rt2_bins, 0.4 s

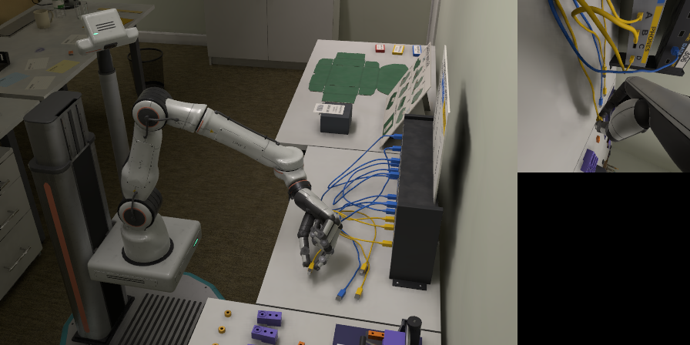R 635 -156 52, -10 -81 -58, 99 -6 -8, 0, tips 21 53 176, 23 81 178, 9 64 89, -14 60 79, -31 60 72. Base. Camera 818 -1356 1144, -22 81 -55, 97 24 -3

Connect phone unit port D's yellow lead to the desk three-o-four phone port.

0 86 146 142 100 165 162 255 129 135 126 130 122 125 128 128 128 128 128 128 128 128 128 128 128 128
